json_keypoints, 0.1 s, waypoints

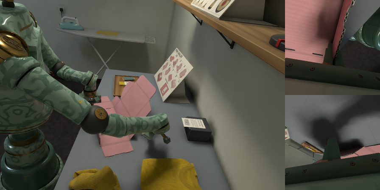R 573 -176 46, 9 67 -74, -69 -49 -53, 0. L 331 73 18, 0 0 -100, -100 -2 0, 3. Base. Camera 201 -875 695, 37 79 -49, 93 -36 11
{"right": {"points": [562.1, -256.8, 134.6, 580.4, -171.6, 51.6, 566.5, -181.3, 41.0]}, "left": {"points": [330.3, 72.7, 137.9, 319.5, 72.8, 17.8, 342.1, 73.4, 17.9]}, "base": [0.0, 0.0, 0.000]}

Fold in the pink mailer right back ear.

{"right": {"points": [559.5, -241.8, 130.6, 574.3, -156.9, 46.4, 560.5, -167.1, 36.1]}, "left": {"points": [329.3, 71.9, 129.1, 320.2, 72.3, 9.0, 340.2, 72.7, 9.2]}, "base": [0.1, 0.0, 0.001]}
